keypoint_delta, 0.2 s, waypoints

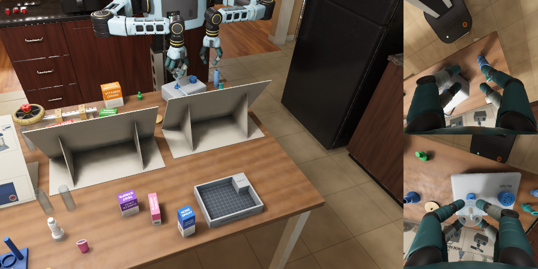R -93 707 1229, -2 100 1, 80 1 60, 18, tips 19 -18 130, 19 17 131, -19 16 130, -19 -17 131. L 69 720 1381, 0 100 0, 99 0 -13, 34, tips 19 25 131, 19 -25 131, -19 -25 131, -19 25 130. Base. Camera 1731, 2 66 75, 100 -3 0

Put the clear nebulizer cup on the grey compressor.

R501509501511499506487499489t500512495i500479491m500481491r500521491 L500500500504500499495500501t499501500i500500500m500500500r500500500 B500500500
